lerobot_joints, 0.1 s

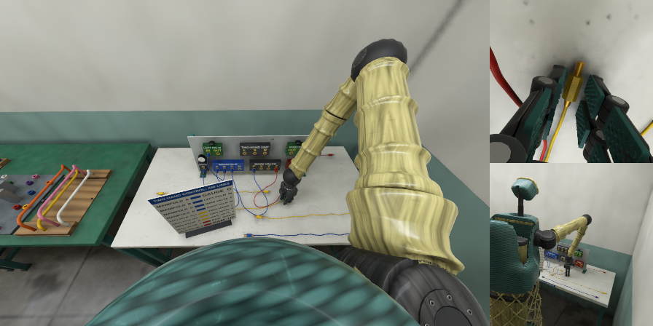R joints 113 32 3 121 55 23 1, 504 -381 22, 1 -8 -100, -99 -11 0, 23. Torso joints 826. Base. Head -16 49. Camera 125 -23 872, 63 -18 -75, -28 -96 0
{"j1.pos": 113.3, "j2.pos": 32.1, "j3.pos": 2.9, "j4.pos": 121.0, "j5.pos": 55.2, "j6.pos": 22.6, "j7.pos": 1.0, "grip.pos": 21, "t1.pos": 826.4, "forward.pos": 0.0, "left.pos": 0.0, "turn_left.pos": 0.0, "pan.pos": -16.2, "tilt.pos": 48.9}

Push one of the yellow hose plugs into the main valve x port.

{"j1.pos": 112.8, "j2.pos": 31.7, "j3.pos": 4.3, "j4.pos": 121.6, "j5.pos": 55.1, "j6.pos": 23.7, "j7.pos": 2.1, "grip.pos": 21, "t1.pos": 826.4, "forward.pos": 0.1, "left.pos": 0.0, "turn_left.pos": 0.0, "pan.pos": -16.2, "tilt.pos": 48.9}
